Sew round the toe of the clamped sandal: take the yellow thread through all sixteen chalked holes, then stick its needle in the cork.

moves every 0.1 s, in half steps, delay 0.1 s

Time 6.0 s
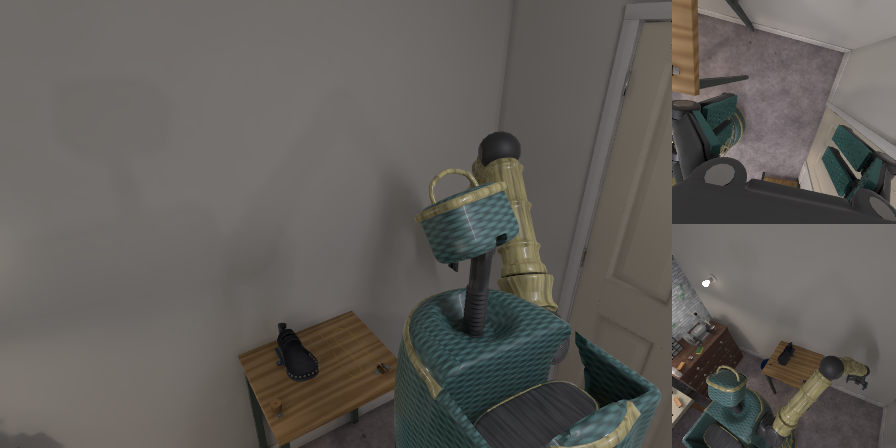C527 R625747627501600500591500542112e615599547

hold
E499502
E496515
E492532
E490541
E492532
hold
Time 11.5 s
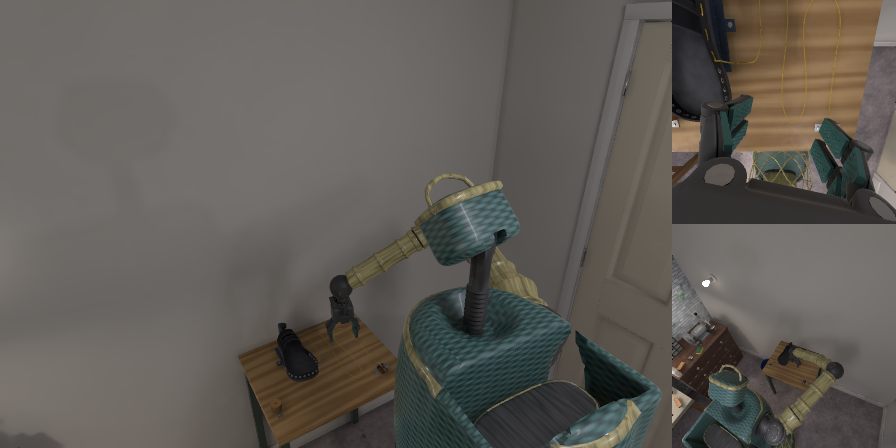C527 R496788571498600505597501524065e602672581

R562572498506474501460e541530506
R561568500506474501466e537524504
R555562498504478500500e537526504
R539546498503484502500e527522502
R524528498502490501500
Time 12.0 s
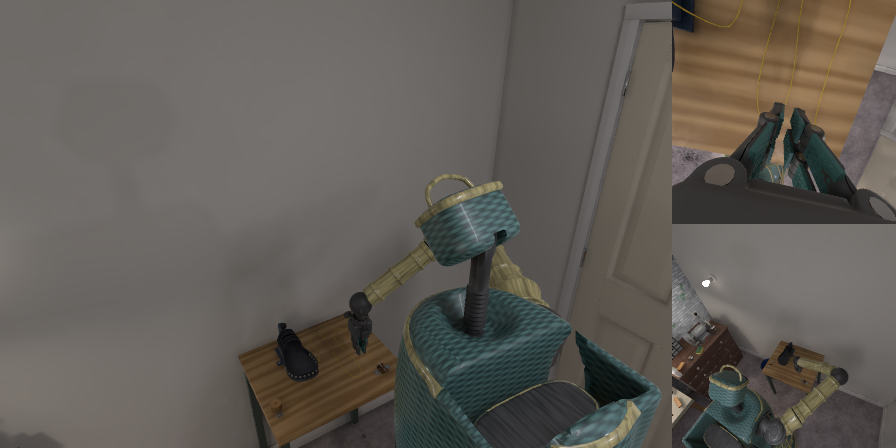C527 R512806571495600509589500545012e612680582

R512512500
R504504500500498500500
hold
hold
hold
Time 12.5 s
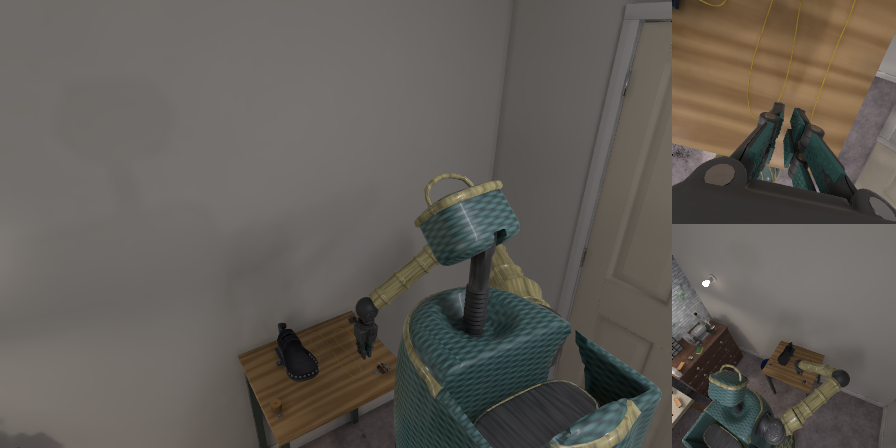C527 R514809571494599509588501548012e613680582

R505504503501500498500
R511510505
R520520510
R527528514
R532534517e523524500
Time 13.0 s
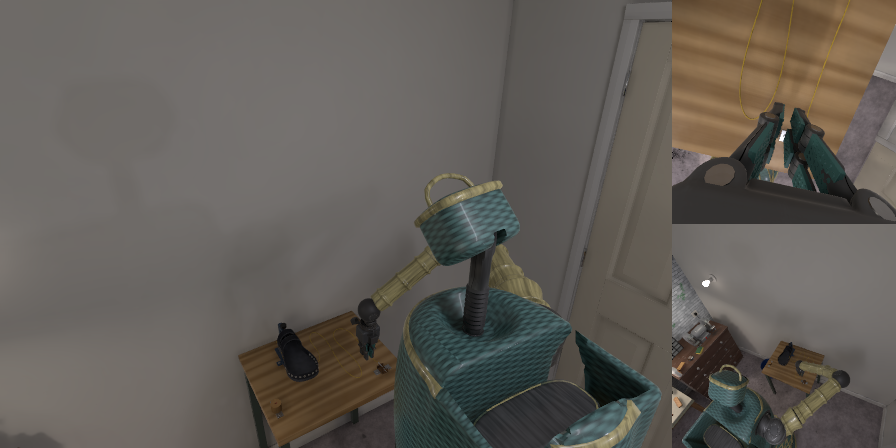C527 R519814573495599509588500548012e615682582

R535536516
R535536516
R529530518
R520522510
R513514506
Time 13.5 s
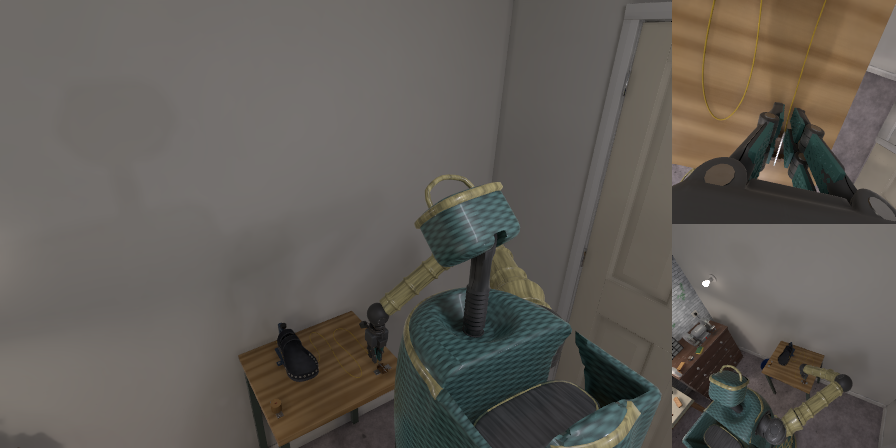C527 R526821577495599509588500548012e620686582

hold
R502502501
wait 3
R500504500
R498506499
R498508499
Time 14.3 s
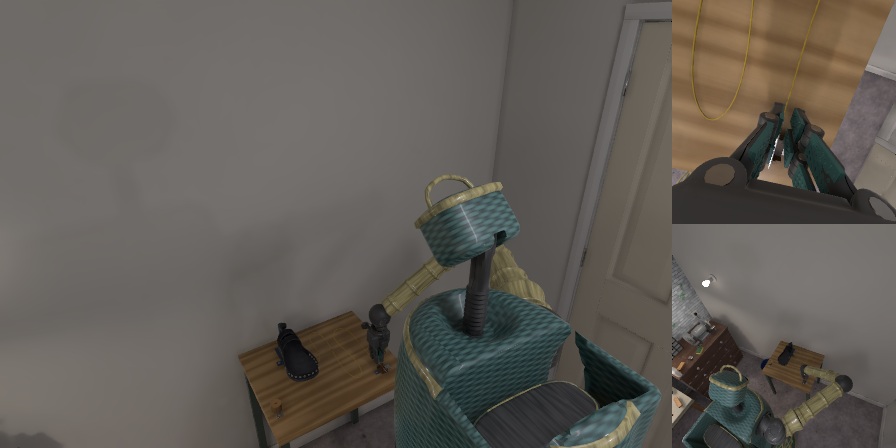C527 R527823577495599509588500548012e620687582

R496506500502498501500
R497504501
R498502499500500500500
R500500500
R500498500500500500488
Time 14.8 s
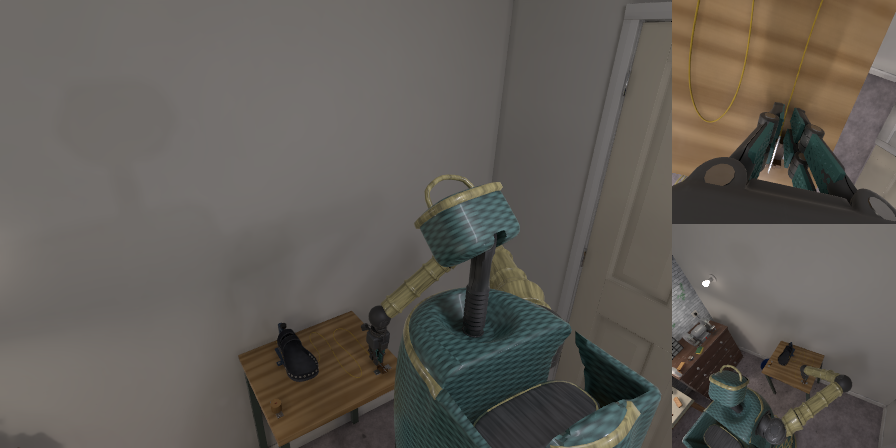C527 R526824577495599510587500549012e620688582

R500498500
hold
hold
hold
hold
R497492501500502500500e506500501
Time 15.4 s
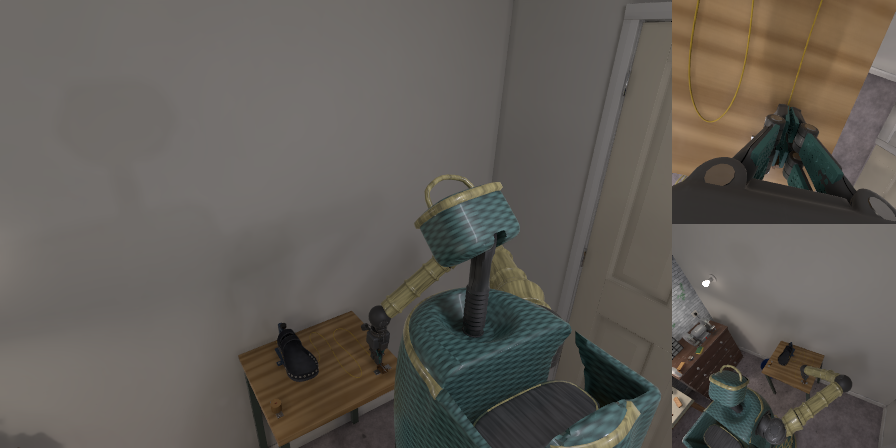C527 R526824577494599510587500549001e620688582

R496482502502504501500e512496500
R492468502503508502500
R488456504505512503500
R480448509505516503500
R475450511506518501500
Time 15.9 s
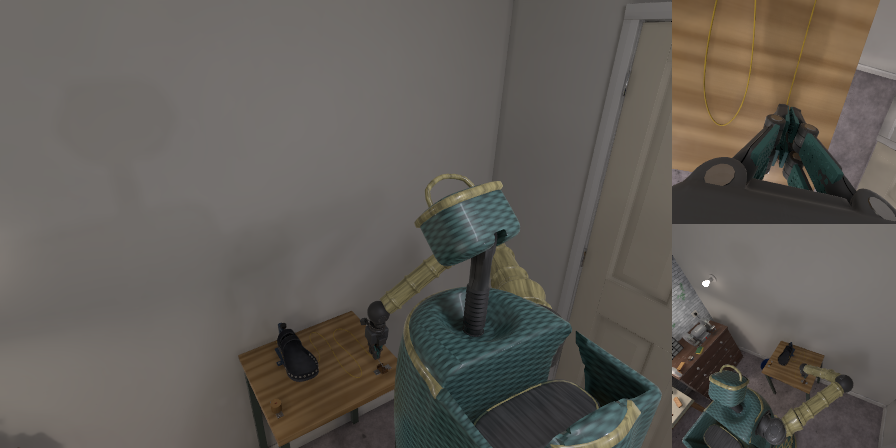C527 R523814579493599514592501539001e621683582

R466460517508526502500e481490500
R460474520508532502500
R456484522508536502500
R454486521509536501500
R455486517509536501500
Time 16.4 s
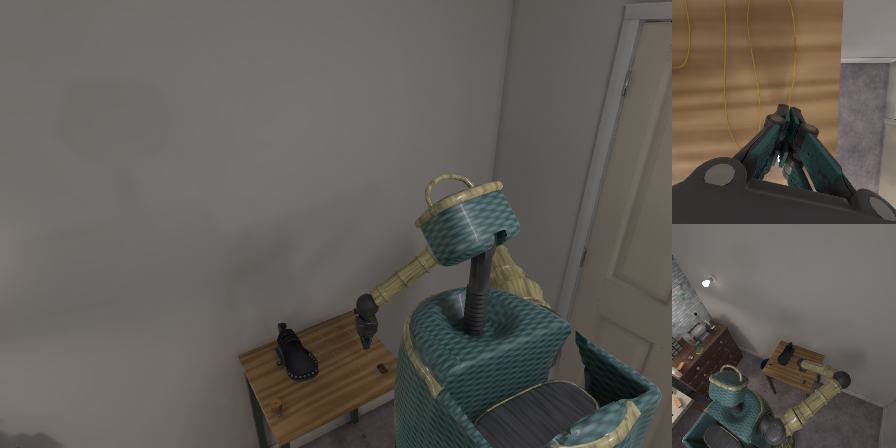C527 R513808584497598522599500513001e612682582

R454486514509536501500e452506499
R456488515509536501500e450512498
R456488515509536501500e448512497
R452486513510536499500
R453488509508536498500
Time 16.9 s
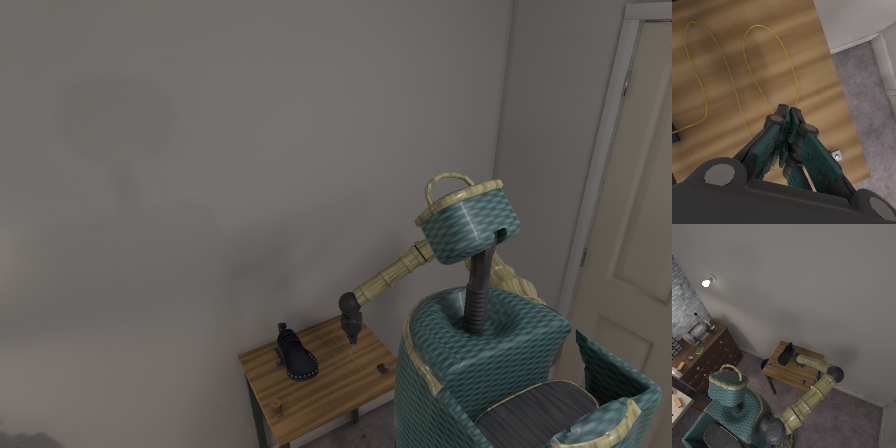C527 R501804589506595529598500479001e598684581

R453488509508534498500
R453486509508534498500
R453488509508536495500e436514487
R451488508508536495500
R449488504508536495500
